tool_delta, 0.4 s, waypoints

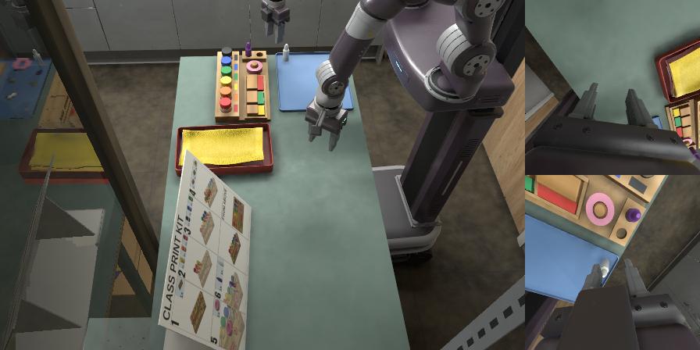R 40 1009 1322, -1 100 0, -62 -1 78, 42. L 161 950 799, 1 100 0, -84 1 55, 50. Base. Camera 1120, 0 81 58, 100 0 0

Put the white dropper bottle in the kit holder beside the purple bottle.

R471478510500500537500 L500500500500500500500 B500500500
